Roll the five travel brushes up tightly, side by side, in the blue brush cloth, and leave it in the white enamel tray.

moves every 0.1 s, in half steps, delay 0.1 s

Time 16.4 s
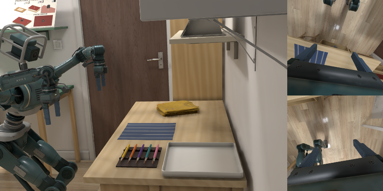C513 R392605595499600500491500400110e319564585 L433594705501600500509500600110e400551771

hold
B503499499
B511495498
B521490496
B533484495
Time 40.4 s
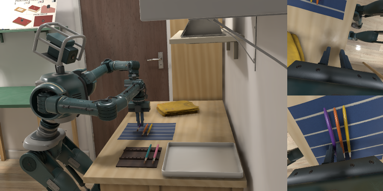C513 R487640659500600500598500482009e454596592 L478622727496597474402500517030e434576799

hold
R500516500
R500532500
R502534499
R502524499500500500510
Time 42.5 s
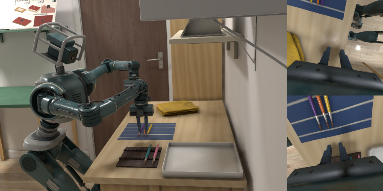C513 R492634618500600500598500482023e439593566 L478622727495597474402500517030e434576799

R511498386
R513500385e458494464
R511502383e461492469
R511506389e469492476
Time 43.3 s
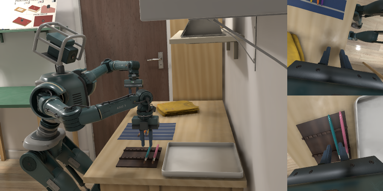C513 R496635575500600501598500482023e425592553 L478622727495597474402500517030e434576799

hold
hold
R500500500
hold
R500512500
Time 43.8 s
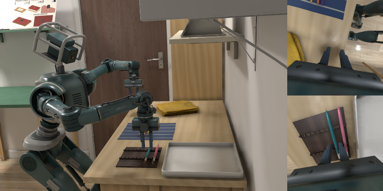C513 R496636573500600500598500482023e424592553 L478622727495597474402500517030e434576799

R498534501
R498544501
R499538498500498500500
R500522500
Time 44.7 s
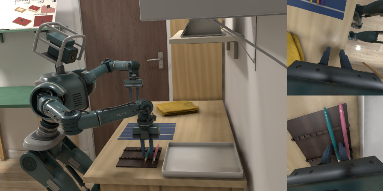C513 R496644573500600500598500483023e423596553 L478622727495597474402500517030e434576799

hold
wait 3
R500500500500500500496
hold
R499492506
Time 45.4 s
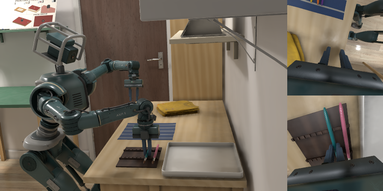C513 R496644573500600500598500483009e423596553 L478622727495597474402500517030e434576799

R498476517
R494464542
R489462574
R484468598
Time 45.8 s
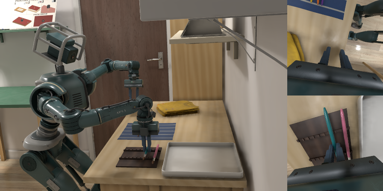C513 R495640577500600500598500483009e424595553 L478622727495597474402500517030e434576799

R481476607e527488519
R483484609
R481488610
R482494612
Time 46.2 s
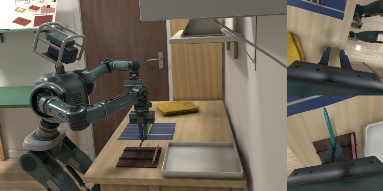C513 R492635598500600500598500483009e430593557 L478622727495597474402500517030e434576799

R483496609
R484498608
R484500611
R483504609
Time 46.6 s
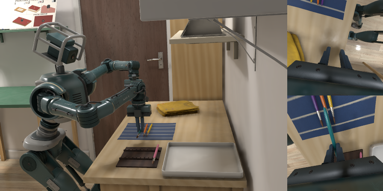C513 R488633624500600500598500483009e441594569 L478622727495597475402500517030e434576799

R481508610e544500564
R483512609e542498568
R483516609
R486522594
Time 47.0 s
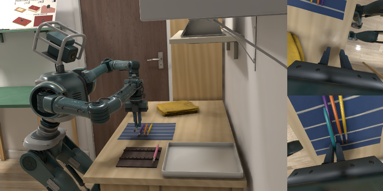C513 R484635644500600499598500483009e448593580 L478622727496597475402500517030e434575799

R489524568
R493522540
hold
R500502503
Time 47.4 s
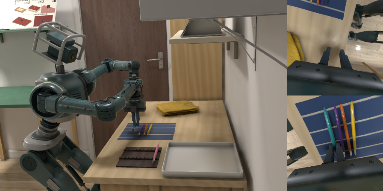C513 R482640659500600500598500483009e453596591 L478622727495597474402500517030e434576799

hold
hold
R500516500
R502532499
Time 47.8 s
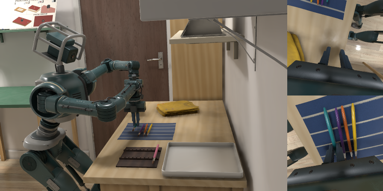C513 R482640660500600500598500483009e453596591 L478622727495597474402500517030e434576799

R502534499
R502524499500500500510
R500512500500500500507
hold
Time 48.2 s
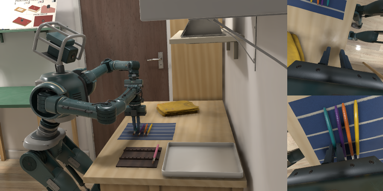C513 R482646660500600500598500483014e453599591 L478622727495597474402500517030e434576799

hold
R500498500
R500482500
R499466496500500500507
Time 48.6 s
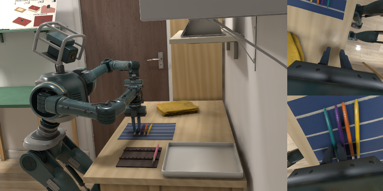C513 R482646660500600500598500483016e453599591 L478622727495597474402500517030e434576799

R507458472
R515462443
R523470417
R523478405
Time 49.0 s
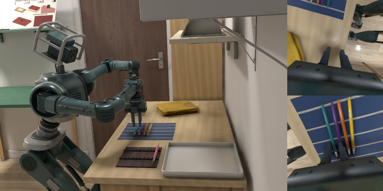C513 R484638652500600500598500483023e450595583 L478622727495597474402500517030e434576799

R525484398e463484432
R527488397
R527488397
R527490397
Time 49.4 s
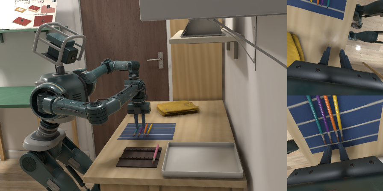C513 R489635633500600500598500483023e445593573 L478622727495597474402500517030e434577799

R526494395
R527496397
R527496397
R527498397
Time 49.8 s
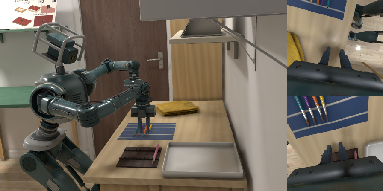C513 R495633609500600500598500483023e436593563 L478622727496597474402500517030e434576799

R527500397e473488475
R527502397e477488480
R527502397
R525506401
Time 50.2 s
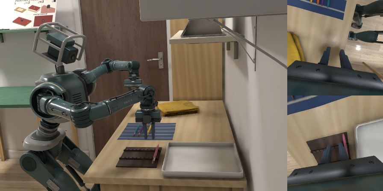C513 R500633590500600500598500483023e432591559 L478622727495597474402500517030e434576799

R519510420
R514514442499500498500
R508510471
R504504489
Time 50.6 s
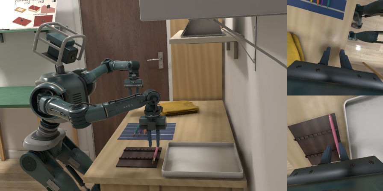C513 R504635573500600500598500483023e431591558 L478622727495597474402500517030e434576799

hold
hold
R500522503
R500542503500502500500
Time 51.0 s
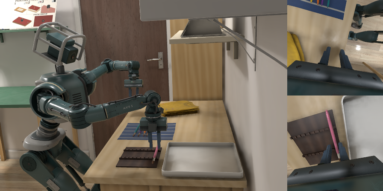C513 R504637572500600500598500483023e431592558 L478622727496597474402500517030e434576799

R498546501
R500530500
R500514500
R500506500
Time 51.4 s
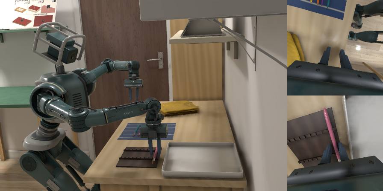C513 R504644572500600500598500482023e430595558 L478622727495597474402500517030e434576799

hold
R500500500500500500484
hold
hold
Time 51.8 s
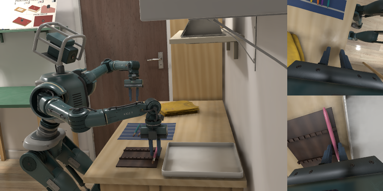C513 R504644572500600500598500482015e430595558 L478622727495597474402500517030e434576799

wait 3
R500500500500500500496
hold
R498492507
R493476518
R486464544
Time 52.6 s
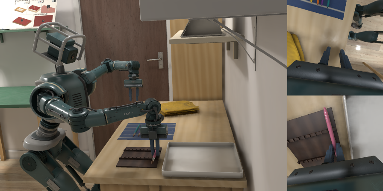C513 R504644572500600500598500482009e430595558 L478622727495597474402500517030e434576799

R475462577
R469468601e505486504
R465476609
R465484609
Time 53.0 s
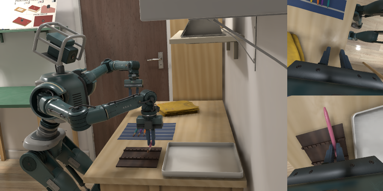C513 R499636589501600500598499482009e431592558 L478622727495597474402500517030e434576799

R467490611
R467494611
R465496612
R463498614
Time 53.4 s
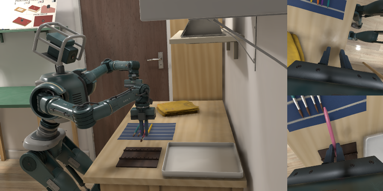C513 R492634609501600500598499482009e435593562 L478622727495597474402500517030e434576799

R465502612e538496544
R465504612e540498552
R465506609e542504558 Le500496500
R463510614501498502500e542510568
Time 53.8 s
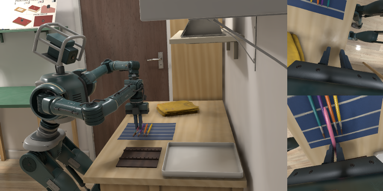C513 R485634633500600499598499482009e443593572 L478622727495597474402500517030e434576799

R465518609e540512572
R472518595e531510564
R476528571e521510547
R487524543e511510527
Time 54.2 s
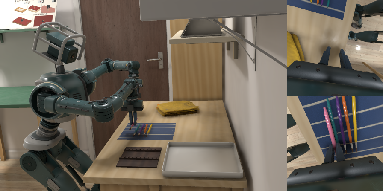C513 R478637655500600499598500483009e452595586 L478622727495597474402500517030e434576799

hold
R500502503
hold
hold
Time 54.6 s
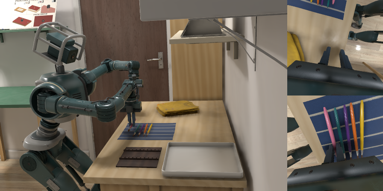C513 R476640661500600500598500483009e453596590 L478622727496597474402500517030e434576799

R500516500 L498502494
R502532499 L497504487
R502534499 L495508481
R500524500500500500510 L495510476
R500512500500500500507 L491512469
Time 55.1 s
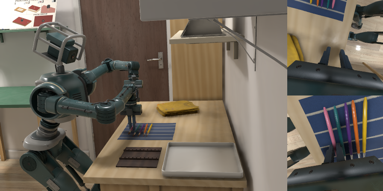C513 R476645660500600500598500483009e453599590 L478623725495597474402500517030e435575798

R500502500 L492512463
R500482500 L490514457
R498466497502500499514 L489516453
R488460484508500497500 L487518447
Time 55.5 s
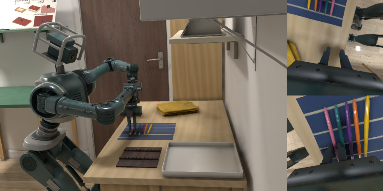C513 R476645660500600500598500483016e453599590 L476625717496597475402500517030e440573795

R476466468513500497500 L486520443
R461476449518500497500 L484522437
R451486439519500498500 L483524432e548476451
R450494438519500498500 L486524433
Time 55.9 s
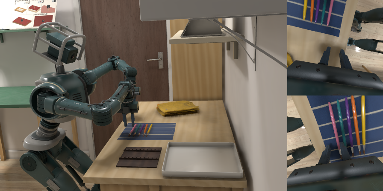C513 R472638654502600508598499483030e448598580 L473630705495597475402500517030e448570789

R456498446516500498500 L485522438
R467498457516500498500 L488518444
R477498470516498498500 L488516451
R487500483512500499500 L492516456
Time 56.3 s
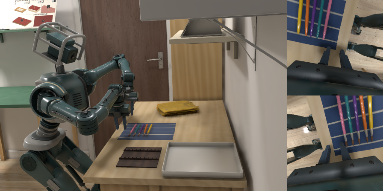C513 R462637643504598521598500482030e435601563 L470634692496597475402500518030e458566778

R495500494504500499500 L492514463
L496508478
hold
hold
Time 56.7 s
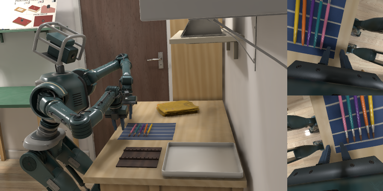C513 R461637641505596526598500483030e430602559 L468637685496597475402500518030e463565771

hold
R500520503 L502516499
R500538503 L504534499e508506491
R500544503 L504540499
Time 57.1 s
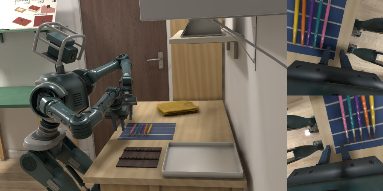C513 R461639641505597526598500483030e430602559 L469639684496597474402500517030e463566771

R501538502 L502534499
R500530500 L500526500
R500518500 L500516500
R500508500 L500508500
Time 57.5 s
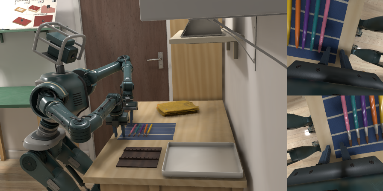C513 R461646641505596526599499483030e429606559 L469645684496596474402500517030e465568769

hold
L500506500501500502500
R500508500500500503489 L500506500501500502488
hold
hold
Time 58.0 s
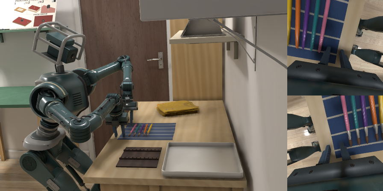C513 R461646641506596526598499483021e429606559 L470645684496597474402501517020e465568769

L497506502
R496508501500500503497
hold
R496508501500500503492 L497506502501500502491
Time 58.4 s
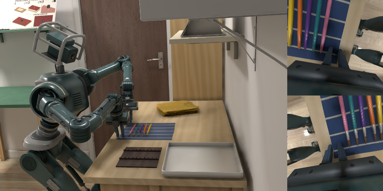C513 R461646641506596526598499483017e429606559 L470645684497597474402501518018e465568769

R496508501500500503492 L497506502501500502491
R496508501500500503495 L496506501500500503492
hold
hold
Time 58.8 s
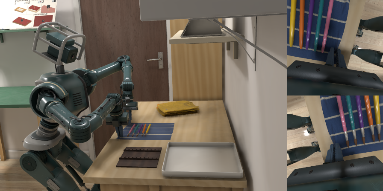C513 R461646641506597526598499482002e429606559 L470645684497596474402501518006e465568769

R497508500 L497506502502500503495
hold
hold
L498506501
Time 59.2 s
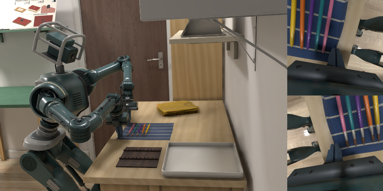C513 R461646641506597526598499482002e429606559 L469645684496597474402500518002e465568769

hold
hold
hold
hold
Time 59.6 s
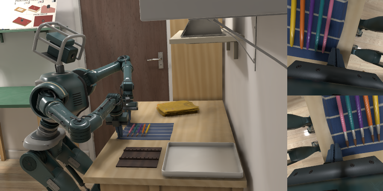C513 R461646641506597526598499482002e429606559 L469645684496597474402500518002e465568769

hold
hold
hold
hold
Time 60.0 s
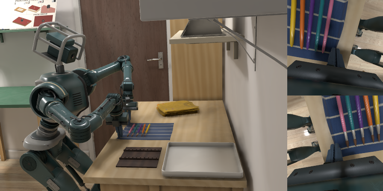C513 R461646641506597526598499482002e429606559 L469645684496597474402500518002e465568769

hold
hold
hold
hold
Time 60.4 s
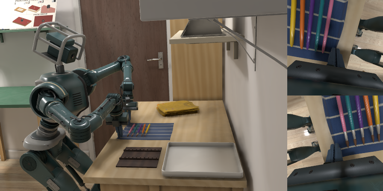C513 R461646641506597526598499482002e429606559 L469645684496597474402500518002e465568769

hold
hold
hold
hold
